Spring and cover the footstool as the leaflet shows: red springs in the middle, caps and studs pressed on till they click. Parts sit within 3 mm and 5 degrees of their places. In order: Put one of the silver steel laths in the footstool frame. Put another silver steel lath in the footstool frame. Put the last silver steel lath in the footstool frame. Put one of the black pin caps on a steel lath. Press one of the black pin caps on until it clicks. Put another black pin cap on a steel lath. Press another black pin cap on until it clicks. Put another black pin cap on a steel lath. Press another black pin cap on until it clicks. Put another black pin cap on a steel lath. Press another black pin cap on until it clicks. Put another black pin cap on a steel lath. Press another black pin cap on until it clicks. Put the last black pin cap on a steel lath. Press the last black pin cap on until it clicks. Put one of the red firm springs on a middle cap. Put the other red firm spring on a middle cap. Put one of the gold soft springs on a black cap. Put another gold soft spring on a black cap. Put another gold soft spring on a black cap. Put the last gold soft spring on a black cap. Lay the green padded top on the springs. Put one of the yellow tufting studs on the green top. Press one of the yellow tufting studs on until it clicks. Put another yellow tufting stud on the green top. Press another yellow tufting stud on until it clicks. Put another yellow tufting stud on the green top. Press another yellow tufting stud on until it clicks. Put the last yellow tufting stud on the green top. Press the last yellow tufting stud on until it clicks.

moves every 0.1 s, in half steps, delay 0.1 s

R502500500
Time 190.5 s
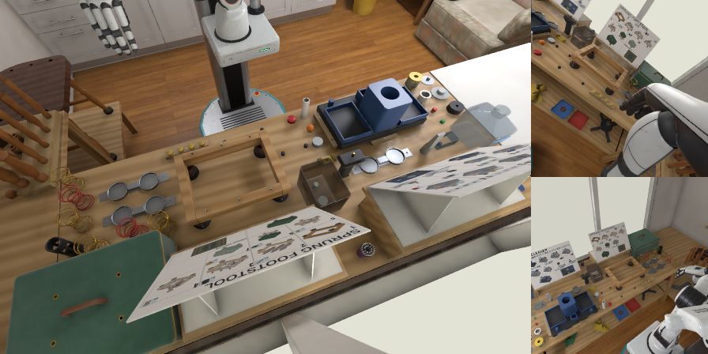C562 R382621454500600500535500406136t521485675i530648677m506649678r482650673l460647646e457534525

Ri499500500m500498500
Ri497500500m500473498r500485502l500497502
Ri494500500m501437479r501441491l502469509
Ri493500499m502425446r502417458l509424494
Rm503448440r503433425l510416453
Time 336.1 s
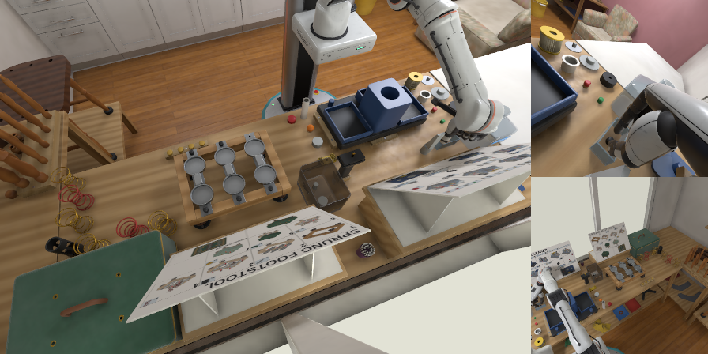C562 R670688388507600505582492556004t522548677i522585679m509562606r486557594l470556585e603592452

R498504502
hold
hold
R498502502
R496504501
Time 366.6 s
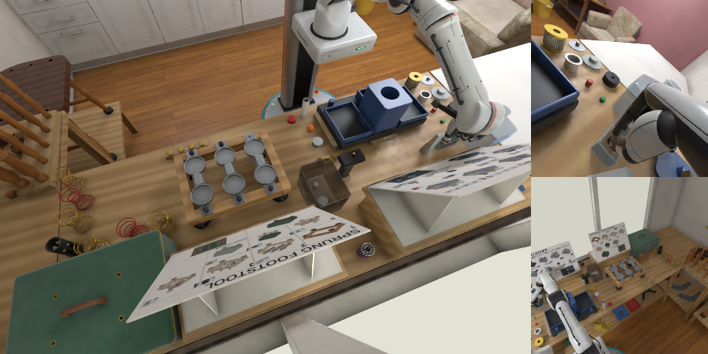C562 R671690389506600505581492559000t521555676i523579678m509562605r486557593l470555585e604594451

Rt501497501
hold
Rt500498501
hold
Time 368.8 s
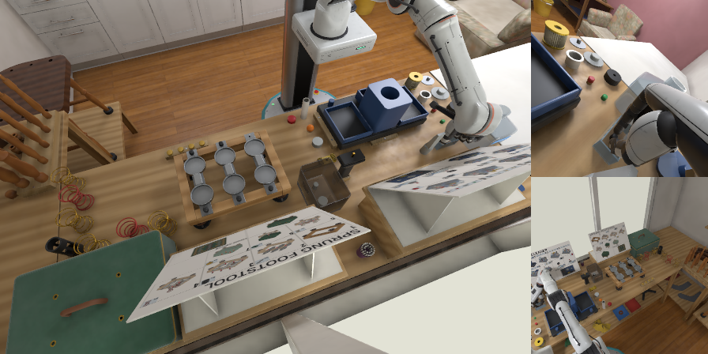C562 R671691389506600503581493559000t522552676i523584678m509562606r486557593l470555585e604595451

R498510502
R497510504t499494501
hold
R498510502502500500500i499501500
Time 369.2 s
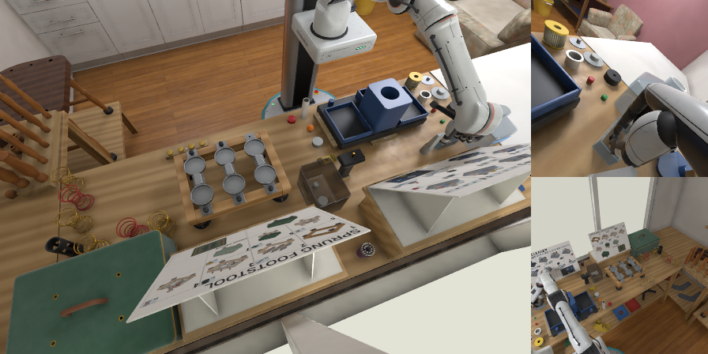C562 R671691389506600503581493559000t522551676i523582677m509562606r486557593l470555585e604594451

Rt499494502i499502501
hold
hold
Ri499502500
hold
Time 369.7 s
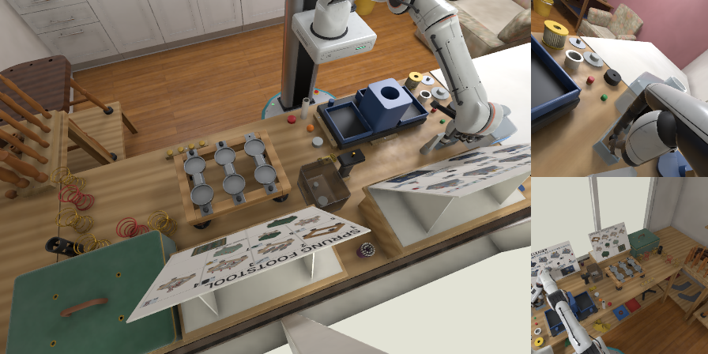C562 R671691389505600503581494559001t522550677i522582678m509562606r486557593l470555585e604595451

Ri499503500
Rt498494501
R497512504500500500500
R497516506i499504501
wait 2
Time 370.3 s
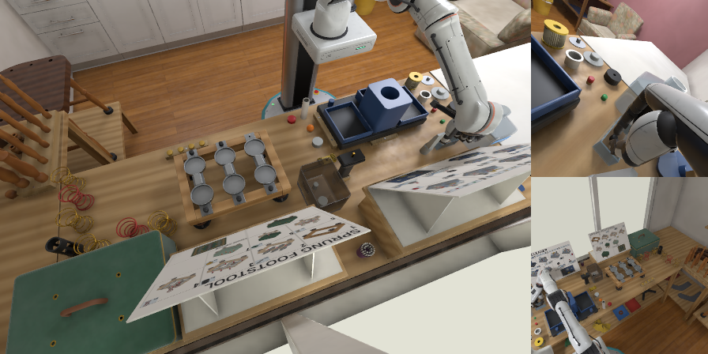C562 R671692389505600503581494558001t521550677i523582678m509562606r486557593l470555585e604594452

Ri499505501
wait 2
R497518504t500504499i500498499m500500499l501501499
Rt501511497i501492497m500499495r500501496l501501497
R497520504t502516496i502487496r500500496l501501496
R497522504t502513496i502489496m500500495r500500496l501501496
Rt501507498i501494498m500500495r500500496l501501496
Rt501505499i501495499r500501496l500500497
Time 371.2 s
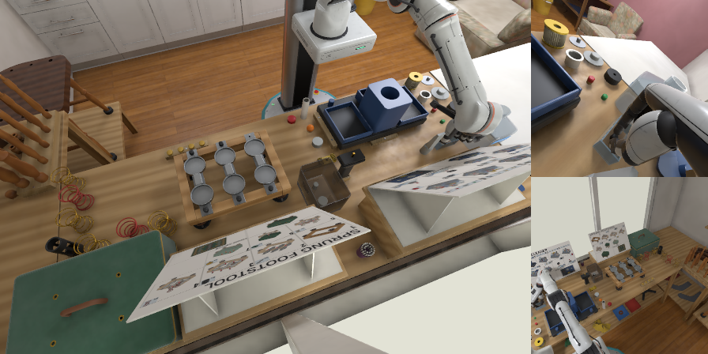C562 R671692389505600503581494558000t521552676i523582678m509562601r486557589l470556581e604594452

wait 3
Rr500501501l500500501
hold
hold
R497496504
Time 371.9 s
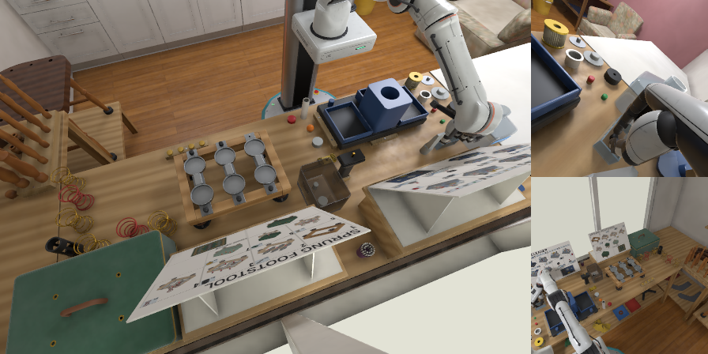C562 R671692389505600503581494558000t522552676i523583678m509562597r486558586l469557579e604594452

R498476502500498502500r499500499l501500499
R498472502m500501499l501501499
Rt500505499i500497499m500501498r500501498l501501498
Rt499500500
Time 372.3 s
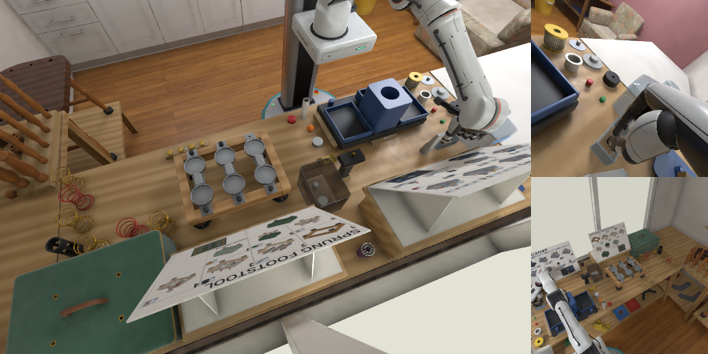C562 R670688389504600502581495559000t522556675i524578677m509562596r486558586l470557578e604592452

Rt499497501i499503501m500499510r500499508l500498507
Rt500501501i500500502m500499510r500498509
Rt500502501
Rt500504500i501496500
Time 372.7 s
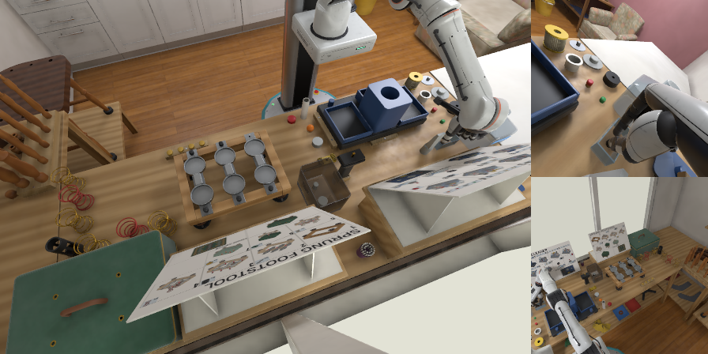C562 R670688389504600503581495559000t522556676i523579679m509562605r486557593l469555584e604592452

Rt500495500i500502499
R494498499i499503500l501500500
R493500497i499503500
R493502495
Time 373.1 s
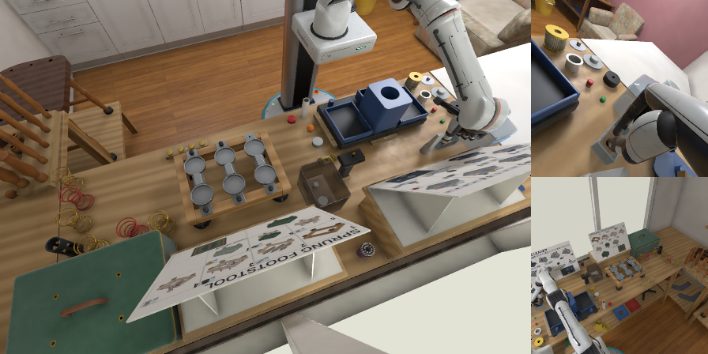C562 R670688388504600503581495559000t521553677i523580678m509562605r486557594l470555584e604592452

R494504497
R496506499
R498506502
R499504504t499500500
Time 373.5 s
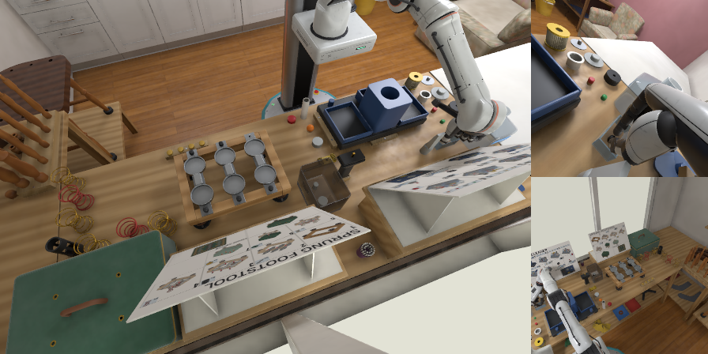C562 R669689388504600503581495559000t522552676i523580678m509562605r486557594l470555584e604594452

R503500505
R503498505
R503500505
R503500505
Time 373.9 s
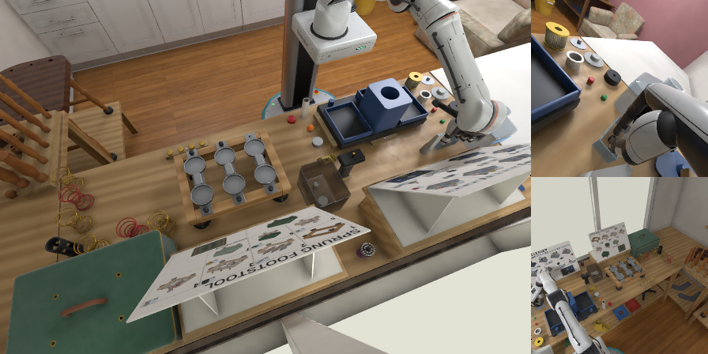C562 R670690388504600503581495559000t521552677i523580678m509562605r486557594l470555584e604593452

R501498504
R499498504
hold
hold
Rt500499500i500502500
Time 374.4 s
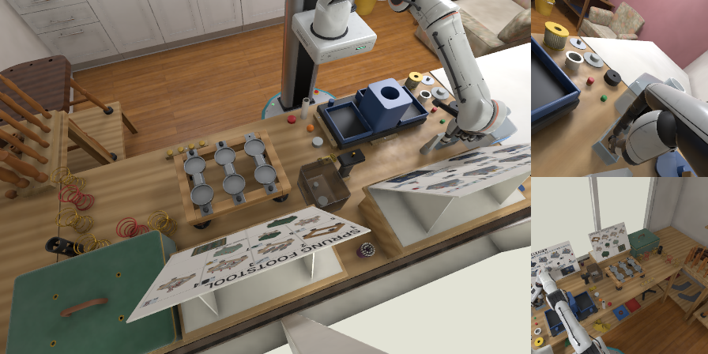C562 R671690389504600503581495559000t521552677i523580678m509562605r486557594l470555584e605593452

Rt500497500i499503500
R496502501
R496506501i500502500
R498506502
R500506502
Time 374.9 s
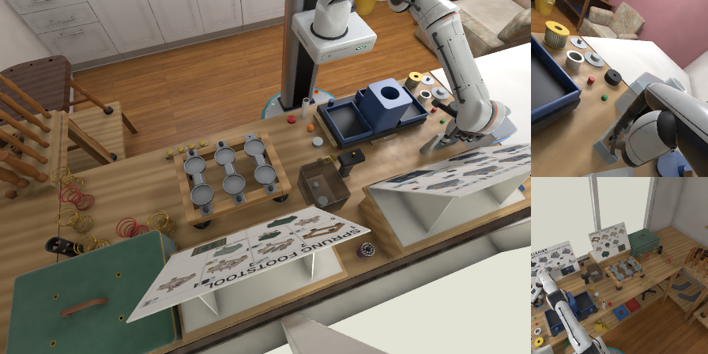C562 R670691389504600503581495559002t521549677i522583678m509562605r486557594l470555584e604594452

R500510502
R498510502
R498510502
hold
Ri499502501
R498510502502500498500
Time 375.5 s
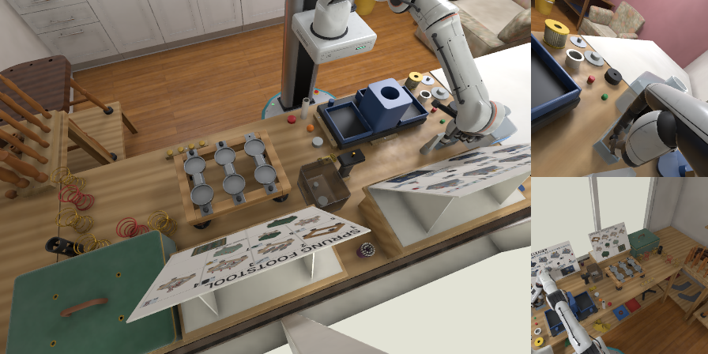C562 R671691389504600502581496559001t521550676i523582678m509562605r486557594l470555584e605594452

Rt500498501
hold
hold
R498506502
R498504502t499497501
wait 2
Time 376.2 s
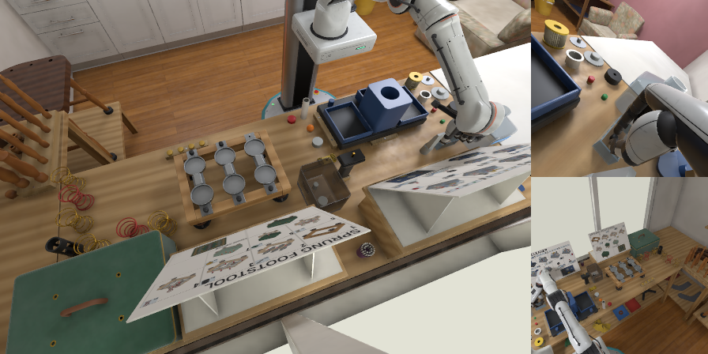C562 R671691389504600503581495559001t522550677i522583678m509562605r486557594l470555584e605594452

Rt499497500
hold
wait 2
R496504501500500500500t500503499i501496499m500500499r500500499
Rt500505499i501494498m500500496r500500496l500501497
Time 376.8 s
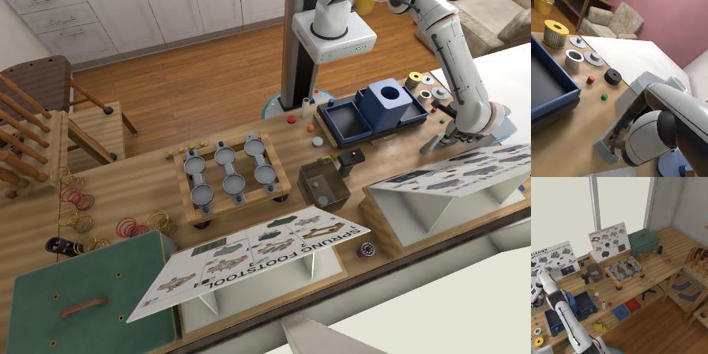C562 R671691389504600503581495559001t522550676i522583678m509562605r486557594l470555584e605594452

R498504502m500499495l501500496
Rm500500495r500500496l501501496
Rm500500495r500500496l501501496
hold
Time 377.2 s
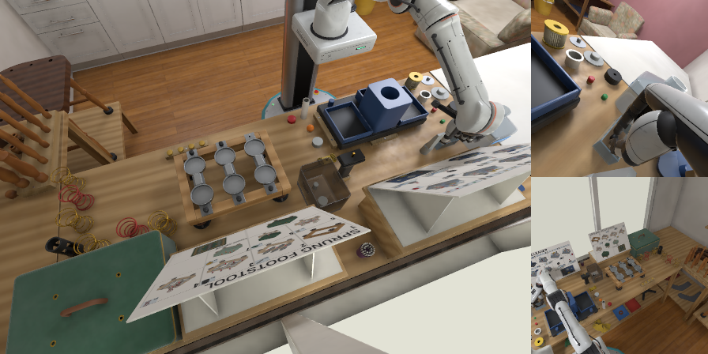C562 R671692389504600503581495559000t522551677i523582678m509562600r486557589l470556581e605594452

Rm500500496r500501497l500501497
hold
Rm500500497r499502498
hold
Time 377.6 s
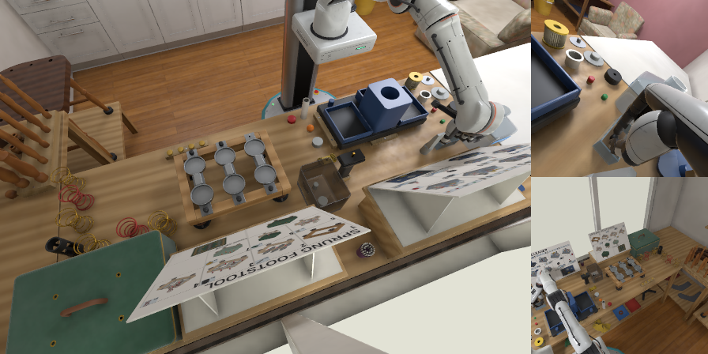C562 R671692389504600503581495558000t522551677i523582678m509562596r486557586l470557577e605594452

hold
R498498502
hold
hold
hold
R498498502
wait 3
R498502502500500498500t500504499i500497499
R498506502503500496500t500501500i500499500
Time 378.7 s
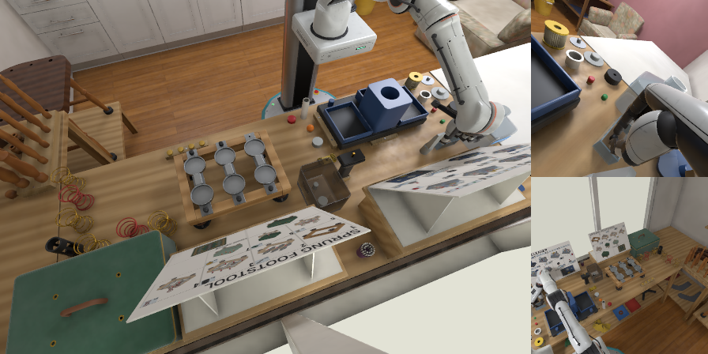C562 R671691389504600503581495559000t522551677i523582678m509562594r486559584l470558576e605594452

R498508502503500494500t500499500i500501500
R498510502503500494500
hold
hold
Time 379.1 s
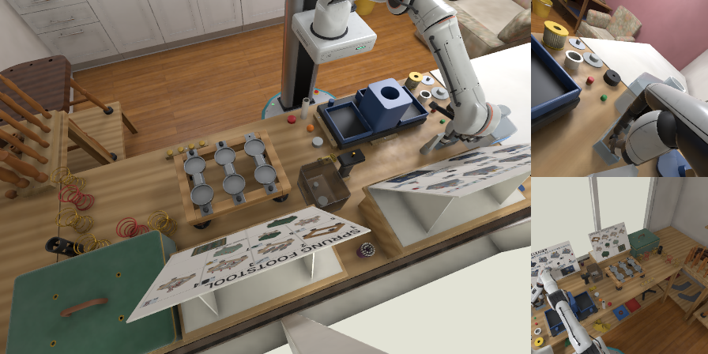C562 R671691389507600504581492558000t522551677i523583678m509562594r486559584l470558576e604595451

R497508504
R497506504
R497504504
Rt500498500
hold
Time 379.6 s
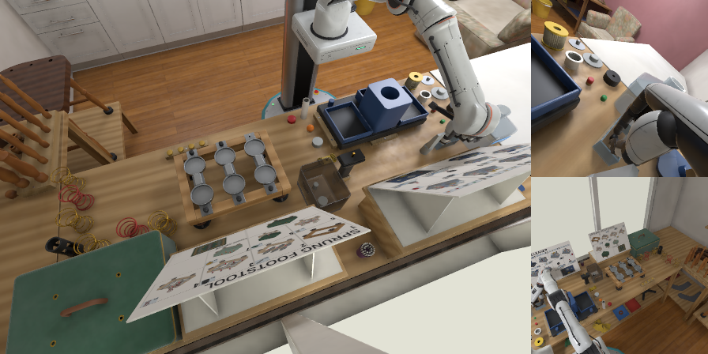C562 R671691389507600505581492558000t522551676i523583678m509562594r486559584l470558576e604595451

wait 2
Rt500497501
hold
Rt500498501m499500512r500498510l500498508
Rt500503499i500497499m500500510r500499508l501498507
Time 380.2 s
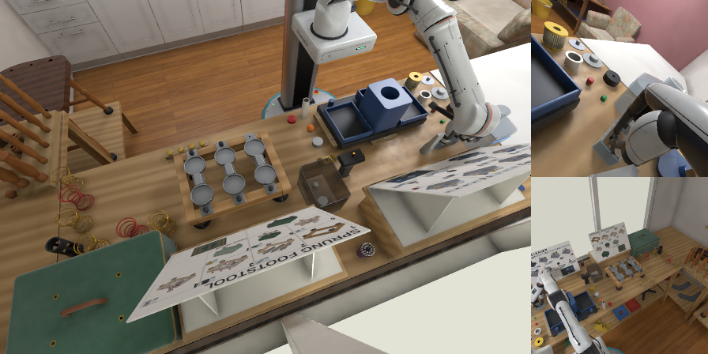C562 R671691389507600505581491558001t522550676i523582678m509562594r486559584l470558576e604595451

Rt500504499i500496499m500500502r500500501l501500502
Rt500505499l501501496
Rm500500495r500500496
Rm500500496r500501496l500501497
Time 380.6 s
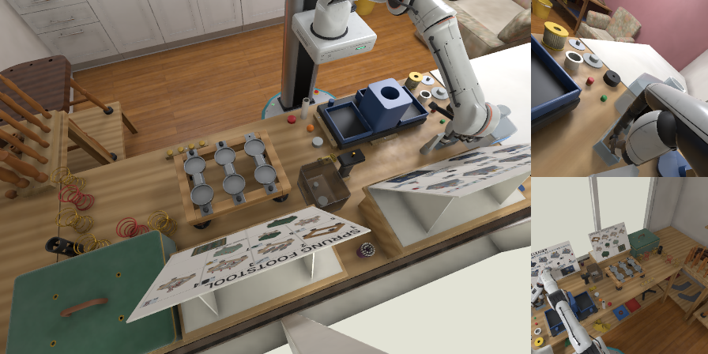C562 R671691389507600505581491558000t521551676i522582678m509562601r486558590l470556581e604595451

hold
Rm500500497r500501497l500501498
hold
hold
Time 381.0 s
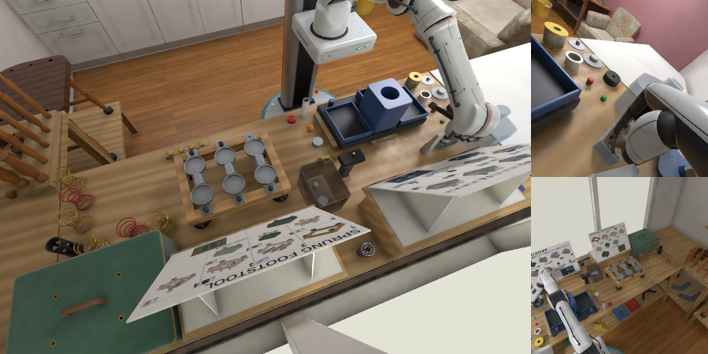C562 R671691389507600505581491558000t521551677i522582678m509562595r486559584l469558577e604595451

R498498502
hold
hold
hold
R498502502498500502500t500503499i500497499m500500499
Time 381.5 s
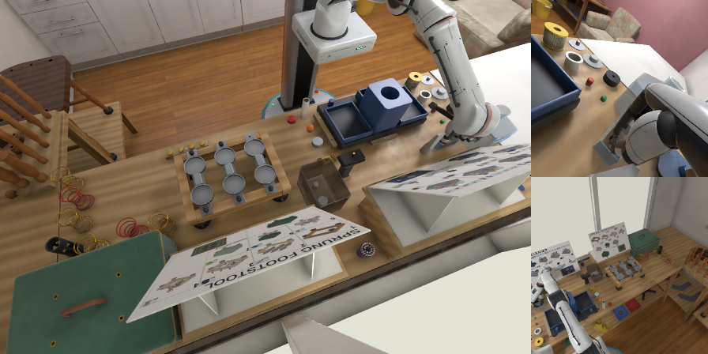C562 R671691389507600505581491558000t521551677i522582678m509562595r486559584l469558576e604595451

R498506502497500506500t500501500i500499500m500500499
R498508502497500506500t500499500i500501500m500500501
R498510502497500506500m500500501
R498510502
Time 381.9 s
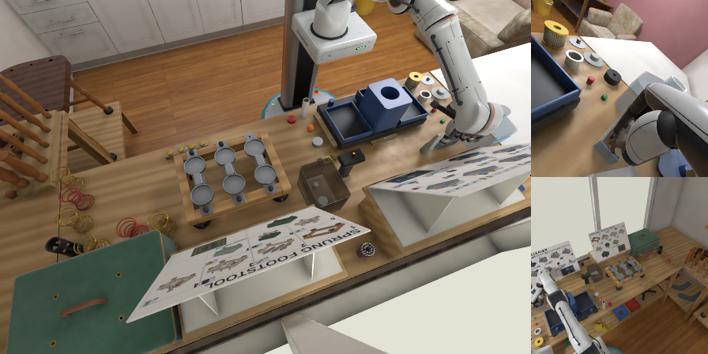C562 R671692389505600504581494558000t521551676i522583678m509563595r486559584l469558576e604594451

hold
R498506502498500502500
R498504502t500498500
R498502502
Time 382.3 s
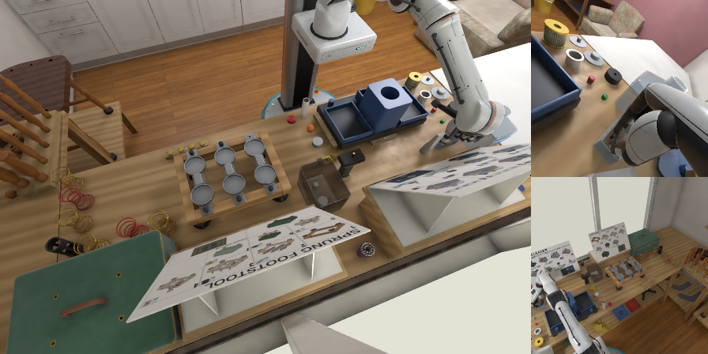C562 R671692389503600502581496558000t521551676i523583678m509563596r486559584l469558576e605594452

hold
Rt500498501
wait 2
Ri499501500
Rt501501500i500499500m499499510r500499509l501497508
Rt501506499i501496499m499499507r500499507l501498506
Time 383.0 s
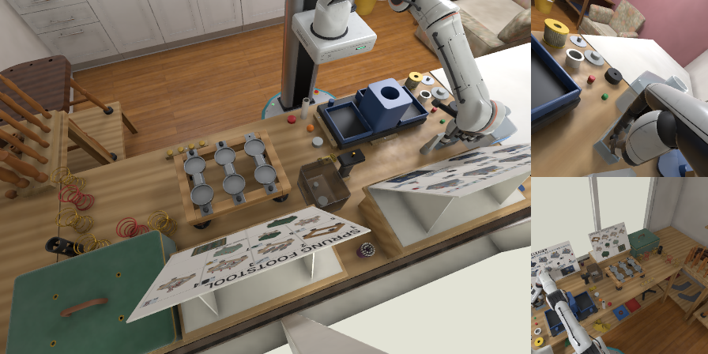C562 R670692389503600502581496558001t521550677i522583678m509562596r486558585l469558577e605593452

Rm500500501r500500501l501500501
Ri500495499m500500495r500500496l501501496
Rr500500496
Rm500500496r499501497l500501497
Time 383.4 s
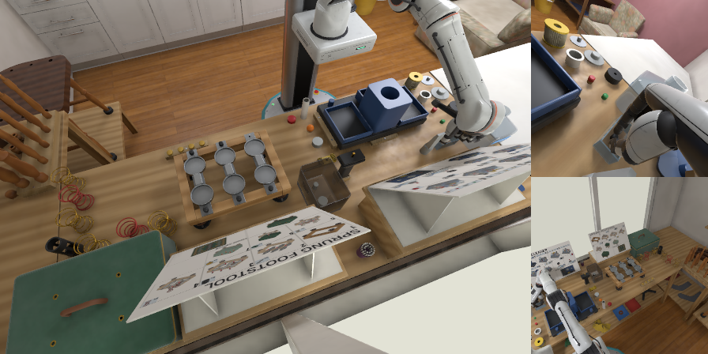C562 R670692389503600502581496558000t521552677i522583678m509562599r486558588l470557579e605593452

hold
Rt500505498i501495498m500501496r499501497l500501498
hold
hold
hold
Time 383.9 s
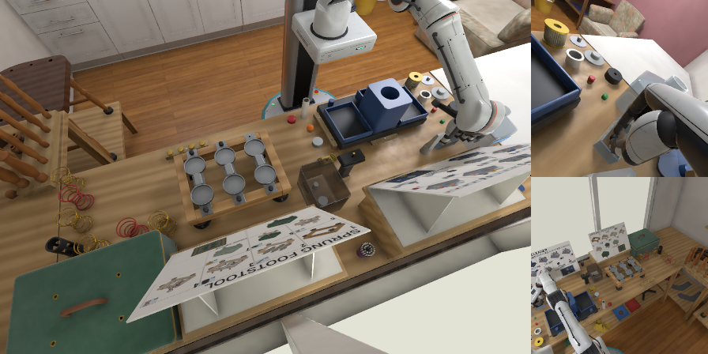C562 R670692389503600502581496558000t521551676i523583678m509563594r486558584l469558576e605593452

R498488502
R498476502
R500478502t500504499i500497499m500499501r500501501
Rl501499501
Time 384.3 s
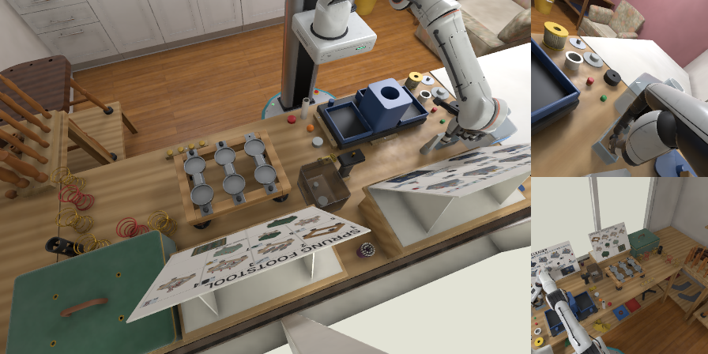C562 R670689389503600502581496558000t521552676i523583678m509563594r486558584l469558576e604592452

Rm500500502r500500501
Rm500500501r500500501
R498494502
R498470502
R496440499
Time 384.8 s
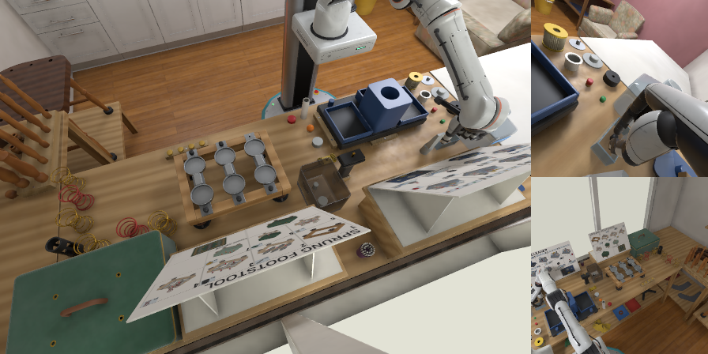C562 R671688389503600502581496558000t521552676i522583678m509562596r486559585l470557577e604592453

R494416499
R488410498502504500500
R472406495502506500500
R451410489500508500500
